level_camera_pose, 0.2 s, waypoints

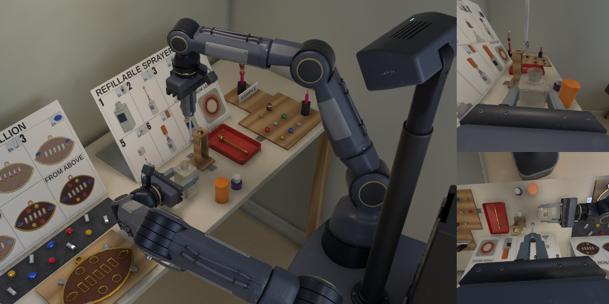R -104 954 1209, 0 100 0, -62 0 -78, 10. L -116 1143 1161, 64 14 76, 76 0 -65, 49. Base. Camera 1214, 0 67 74, 100 0 0
R474738552500600500438500422010 L471786540564514576576500435049 B500500500

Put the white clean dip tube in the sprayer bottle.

R471740542500600500438500422007 L471786540564514576576500435040
